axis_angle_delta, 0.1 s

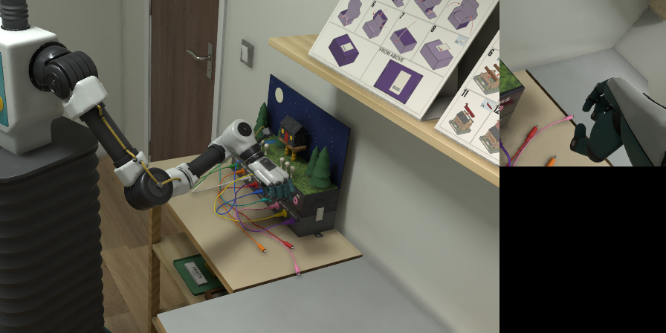R 387 -582 162, 4 -24 -97, -6 -97 24, 11, tips 17 28 106, 18 65 108, 6 44 74, -10 40 66, -22 39 59. Base. Camera -898 -1350 1067, 73 50 -47, 60 -80 8

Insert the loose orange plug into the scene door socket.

position: -0.2 0.1 -0.8; rotation: -0.13 0.50 0.86 2.9; thumb: 0.0 0.0 0.0; middle: 0.0 0.0 0.0; ring: 0.0 0.0 0.0; little: 0.0 0.0 -0.1
base: 0.0 0.0 0.0
